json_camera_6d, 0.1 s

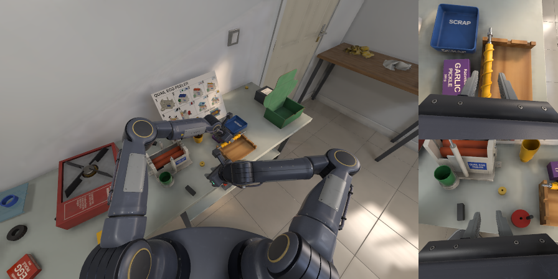R 5 147 713, -45 18 87, 68 -56 47, 30. L 112 -9 906, 46 27 85, 60 61 -52, 39. Base. Camera 1554, 0 -64 -77
{"right": {"position": [0.005, 0.147, 0.713], "rotation": [-0.578, -0.805, -0.130, 0.680, -0.564, 0.470], "gripper": 0.030}, "left": {"position": [0.112, -0.009, 0.906], "rotation": [0.659, -0.742, -0.121, 0.596, 0.614, -0.517], "gripper": 0.039}, "base": [0.000, 0.000, 0.000]}

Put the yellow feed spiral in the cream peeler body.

{"right": {"position": [0.005, 0.147, 0.713], "rotation": [-0.578, -0.806, -0.130, 0.680, -0.563, 0.470], "gripper": 0.030}, "left": {"position": [0.120, 0.002, 0.931], "rotation": [0.659, -0.742, -0.122, 0.597, 0.615, -0.516], "gripper": 0.039}, "base": [0.000, 0.000, 0.001]}
